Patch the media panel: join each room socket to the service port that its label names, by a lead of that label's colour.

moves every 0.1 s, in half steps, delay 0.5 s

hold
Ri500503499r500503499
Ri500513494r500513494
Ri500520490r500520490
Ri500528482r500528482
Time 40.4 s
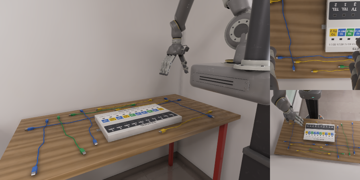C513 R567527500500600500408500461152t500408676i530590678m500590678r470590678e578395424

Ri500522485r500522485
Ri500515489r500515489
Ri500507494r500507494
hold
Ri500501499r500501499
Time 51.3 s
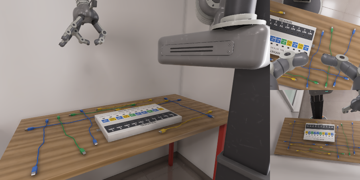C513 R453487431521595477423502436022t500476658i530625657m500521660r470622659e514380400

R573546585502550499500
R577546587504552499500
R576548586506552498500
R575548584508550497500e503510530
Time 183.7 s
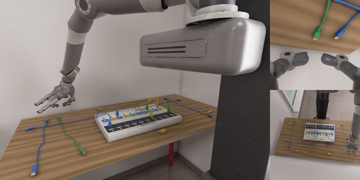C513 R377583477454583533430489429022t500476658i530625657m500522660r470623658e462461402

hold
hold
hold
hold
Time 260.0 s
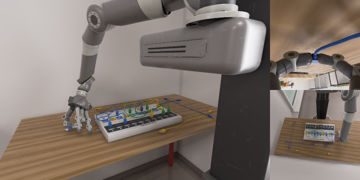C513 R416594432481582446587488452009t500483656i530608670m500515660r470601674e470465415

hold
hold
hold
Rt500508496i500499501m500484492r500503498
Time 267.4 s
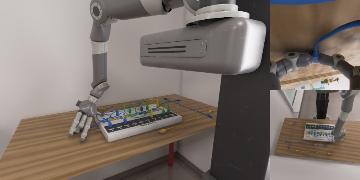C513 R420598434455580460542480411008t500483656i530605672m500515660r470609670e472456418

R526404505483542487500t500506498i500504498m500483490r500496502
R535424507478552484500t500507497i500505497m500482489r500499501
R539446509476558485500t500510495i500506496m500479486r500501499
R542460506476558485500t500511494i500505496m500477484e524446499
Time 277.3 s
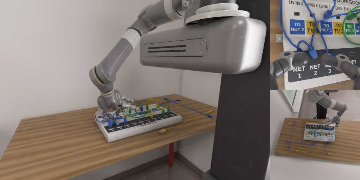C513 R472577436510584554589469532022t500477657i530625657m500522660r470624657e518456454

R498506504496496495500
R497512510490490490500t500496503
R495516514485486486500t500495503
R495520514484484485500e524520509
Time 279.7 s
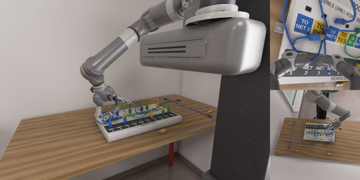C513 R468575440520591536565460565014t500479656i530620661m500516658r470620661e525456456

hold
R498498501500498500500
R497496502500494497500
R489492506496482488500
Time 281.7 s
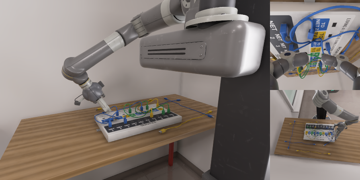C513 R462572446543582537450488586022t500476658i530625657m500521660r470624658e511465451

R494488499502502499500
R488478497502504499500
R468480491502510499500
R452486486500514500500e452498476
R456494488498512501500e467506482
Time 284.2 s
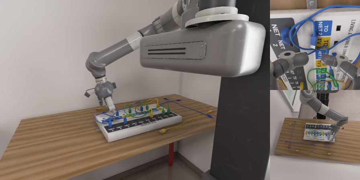C513 R467578448519598511461497592022t500476658i530625657m500521660r470624658e540466459

R500524500e499520498
R499528498500502500500e499524498
R499526498e499522498
R499526498
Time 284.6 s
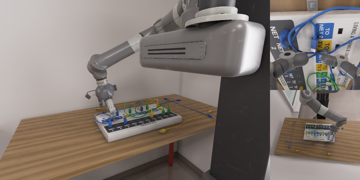C513 R467579448518598511461497592022t500476658i530625657m500521660r470624658e541467459

R498524501
R498522501
R500516500501502502500
R502510499
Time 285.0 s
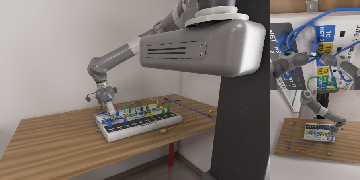C513 R467584448519598511462497593022t500476658i530625657m500521660r470624658e540471459

hold
R499504498i500499500
hold
Rt500502501
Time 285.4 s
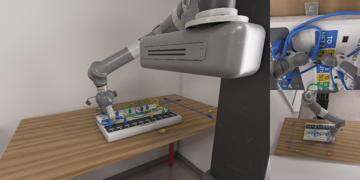C513 R467589448518598511463497593022t500476658i530625657m500521660r470624658e539474459

Rt500505500m500495500
Rt500505500
Rt500505500
Rt500504500m500495500
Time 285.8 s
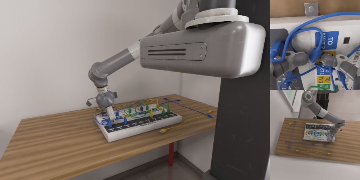C513 R467589448518598511463496593022t500476657i530625656m500521660r470624658e540474459

Rt500503498i500499502m500494497r500500499
Rt500510494i500497504m500483491r500497503
Rt500517490i500493506m500474484r500493506
Rt500518489i500493506m500475484r500492506
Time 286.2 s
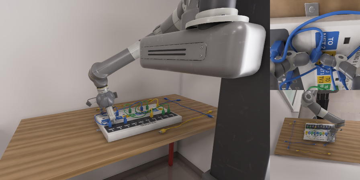C513 R467589448518598511463496593015t500479658i530625656m500518660r470624658e540474459

Rt500518489i500493506m500477487r500491507
Rt500519489i500492506r500492506
Rr500492505
Ri500492506m500477487r500494504
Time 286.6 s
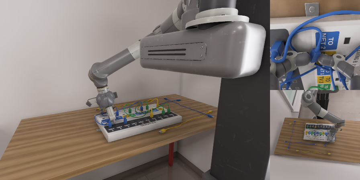C513 R467589448518598511462496593010t500480658i530625657m500513657r470621661e540474459

Rt500519488i500492506m500476486r500495503
Rr500494504
hold
hold
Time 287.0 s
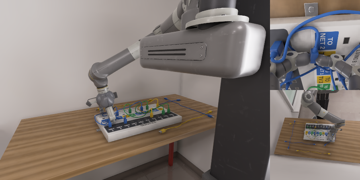C513 R467589448517598512463495593007t500481658i530621660m500511657r470611668e540474459

Ri500492506r500498501
hold
hold
hold
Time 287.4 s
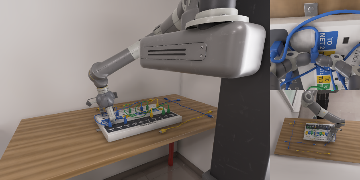C513 R467589448517598512463495593007t500481658i530620660m500511657r470604672e540474459

Rr500498501
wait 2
R500498500r500498501
R500490500498500497500
R500478500499496498500e504486502
R498464497504490502500i500492505r500498501e510480503
R495450494515474504500t500517490i500492505m500480489r500497501e505464504
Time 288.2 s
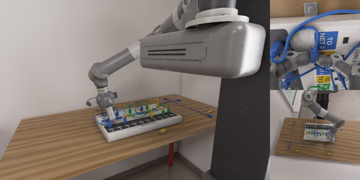C513 R467589448517598512463495593007t500481658i530620661m500511657r470603673e540474459

R493444490528458504500t500513493i500492505m500485493r500495502e491456502
R488448487535450504500t500511494i500492505m500488495r500495502e483454500
R485458486535446504500i500492505r500496502e477468499
R484468485534444502500t500513492i500492504m500485493r500496501e478480497
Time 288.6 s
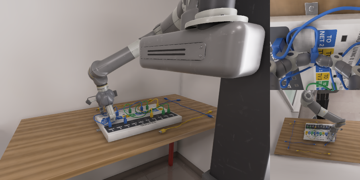C513 R467584448516598514459493591007t500481658i530612666m500511657r470601674e541471459

R481474484534444502500t500515491i500492504m500483491r500498501e482488499
R479478481531444505500t500517490i500493503m500480489e489492498
R477482479529442506500t500518489i500496502m500478487r500501500e497494500
R476484481529442506500t500520487m500476485e504496502
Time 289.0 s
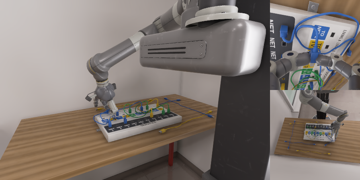C513 R463572446500590543427470562008t500480659i530602673m500511657r470595676e539462459

R473486480526440505500e502490499
R472490479524440502500e503480500
R471494477523438501500t500519488e499474498
R469496478520438500500e495460496
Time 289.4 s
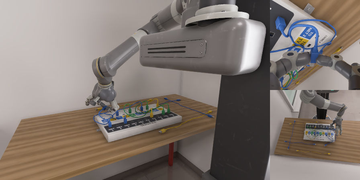C513 R458567442474577558411458516007t500481659i530595676m500511657r470594677e536460459

R467498479519438499500e488450494
R467502479518436497500
R469502481518436494500
R469504481517438493500
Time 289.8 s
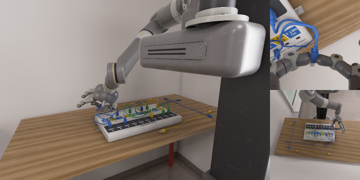C513 R452565438450567555413458473007t500481659i530594676m500512657r470594677e536457459

R469504481516438491500e470444480
R470506483515438486500e468444477
R471510484517438483500e464448475
R469512485517438483500
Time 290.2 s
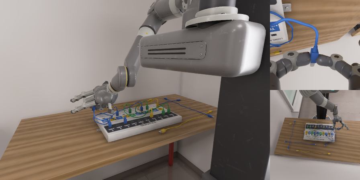C513 R443565432428562532440469426007t500481659i530594676m500512657r470594677e531445456

R469514485516440481500
R475516486516442478500
R475518486517444475500
R478520487517448475500
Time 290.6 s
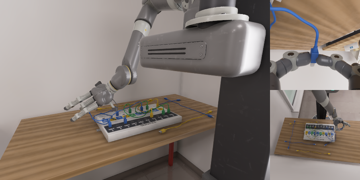C513 R437567427426567505479485403007t500481659i530594676m500512657r470594677e524434452

R480522490515454476500
R483524490515456476500
R487528492515456476500
R487536492517456475500e470544500
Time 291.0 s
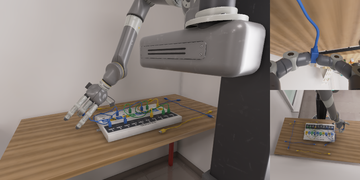C513 R431571423440579485521497402007t500481659i530594676m500512657r470594677e516428447

R488544491517456473500
R487552490515458474500
R491554492514462475500
R496544495509472481500
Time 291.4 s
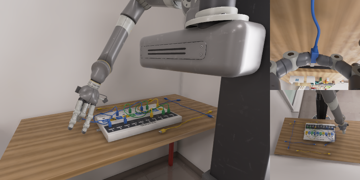C513 R428578421462590478553502415007t500481659i530594676m500512657r470594677e513435448

R499528498504484489500
R502514499504494495500t500518489m500477487
Rt500514491i500497501m500482490r500497501
R500500500t500511493i500494502m500487494r500496501
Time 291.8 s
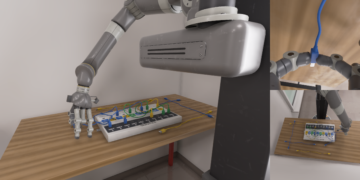C513 R426589419486597480577498436007t500481659i530594676m500512657r470594677e501446444

Rt500510495i500497501m500489496r500497501
R500502500t500510494i500500501r500500499
R500512500i500503499r500502499
R500522500
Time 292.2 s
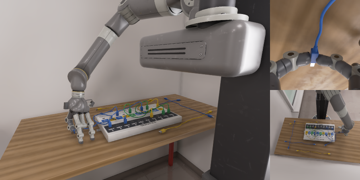C513 R427592419490598481579496439007t500481659i530593677m500512657r470593677e497449442

R500522500
R500516500i500501499r500502500
R500516500t500512493m500486493
R502518499t500514491i500500501m500483491
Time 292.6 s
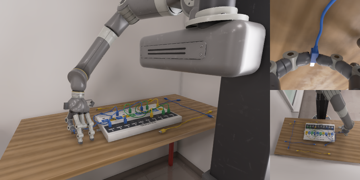C513 R427593419490598481579496439008t500481659i530592677m500512658r470592677e497450442

R504516499t500516490i500499501m500481489
Rt500517489m500479488
Rt500519488m500476486
Rt500519487m500475485
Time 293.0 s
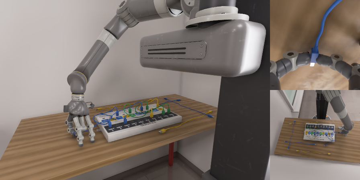C513 R426596420492598481579495439008t500481659i530596675m500512658r470594677e496453442

Rt500515491i500498501m500481489
Rt500505497i500499500m500493497
Rt500499500i500500501m500501500
Rt500498500i500500501m500502500
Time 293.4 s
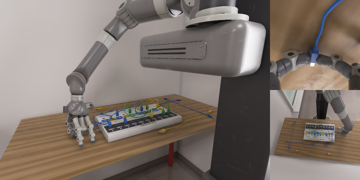C513 R426596419493598480579493440007t500481659i530597675m500512658r470595677e495454442

Rt500497499i500499501m500503500
Rt500496499i500499500m500503500
Rt500495499i500511493m500507501r500515492
Rt500497499i500515491r500521488
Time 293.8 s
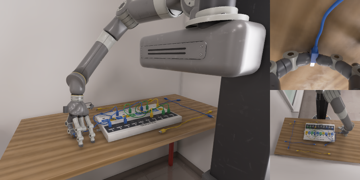C513 R426596419493598480579493439010t500480660i530599674m500513658r470594677e495454442

Rt500500499i500524484m500505501r500521486
Ri500519486m500502501r500516488
Ri500515488r500511491
Ri500504496r500508494
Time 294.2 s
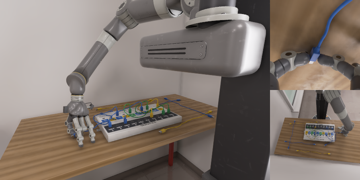C513 R426597419493598480579493440017t500476659i530601673m500516658r470597676e495454442

Ri500499500
Ri500498502
R500498500
R500490500
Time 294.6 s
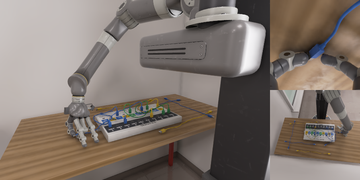C513 R427598419491598481579496439022t500476658i530625656m500521660r470620661e495454442

R500480500
R500470500
R500466500r500500499
R500470500
R500480500r500501499
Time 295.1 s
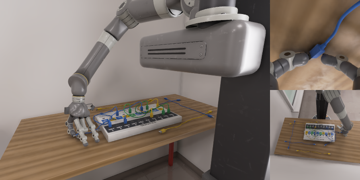C513 R427597419490598481579496439022t500476658i530625656m500521660r470624657e496453442

R500490500
hold
hold
hold
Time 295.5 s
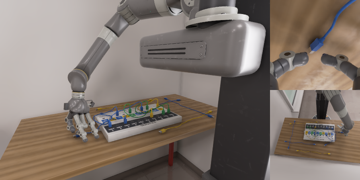C513 R426590419490598481579497439022t500476658i530625657m500521660r470623658e497448442

R502484499498504501500
R504468499497510502500
R511460502492526509500
R520462503484542515500
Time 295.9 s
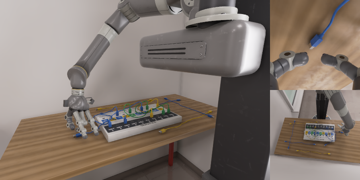C513 R426589419490598481579496439022t500476658i530625657m500521660r470625657e497447442

R526478508475548521500
R528498514473546525500
R524524515473540525500
R515540514475530523500
